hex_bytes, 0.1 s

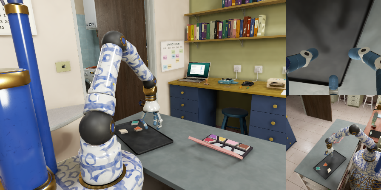R 31 440 1003, 3 100 -2, 98 -2 20, 58, tips 0 -37 147, 32 19 147, -32 18 146. Base. Camera 506, -1 25 97, 100 6 0

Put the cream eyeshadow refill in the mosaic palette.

8A16FB80680A80F7FF983800800800800800800800800800800800800
